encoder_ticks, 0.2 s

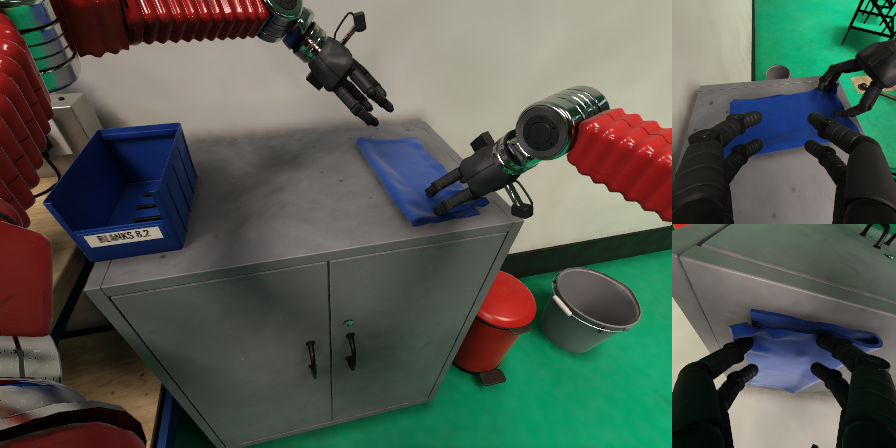R joints 92 7 -84 71 78 -60 -87, 657 125 933, 34 45 -83, -86 50 -8, 70, tips 18 -41 147, 18 44 147, -18 40 147, -18 -40 147. L joints -53 126 55 77 -34 49 -143, 680 312 1054, 45 -60 -67, -80 -60 0, 50, tips 18 34 147, 18 -33 147, -18 -33 146, -18 33 147. Torso joints 363. Camera 120 45 1294, 63 40 -66, 54 -84 0
3096,2133,1092,2854,2938,1364,1057,70,18,-41,147,18,44,147,-18,40,147,-18,-40,147,1441,3479,2668,2918,1657,2610,425,50,18,34,147,18,-33,147,-18,-33,146,-18,33,147,363

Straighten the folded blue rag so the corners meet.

3094,2134,1094,2851,2943,1365,1048,87,18,-50,147,18,56,146,-18,50,147,-18,-50,147,1441,3479,2668,2919,1657,2610,425,50,18,34,147,18,-34,147,-18,-33,146,-18,34,147,363
